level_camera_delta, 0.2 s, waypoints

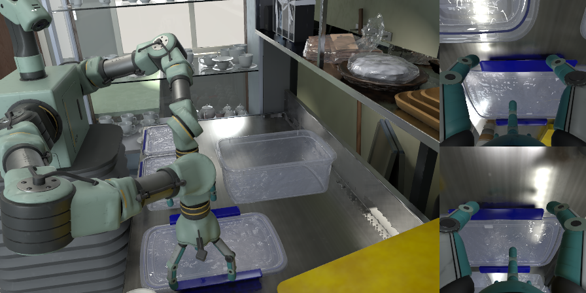R -72 587 623, 0 100 2, -93 -1 37, 124, tips 0 -70 147, 61 35 147, -60 35 146. L -106 587 858, 0 100 -2, 78 1 62, 124, tips 0 70 147, 61 -35 147, -60 -35 146. Base. Camera 645, -2 43 90, 100 5 0

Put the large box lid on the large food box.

R502513502499499501501t500501500i500500500m500500500 L501513502501499499501t500500500i500500500m500500500 B500500500
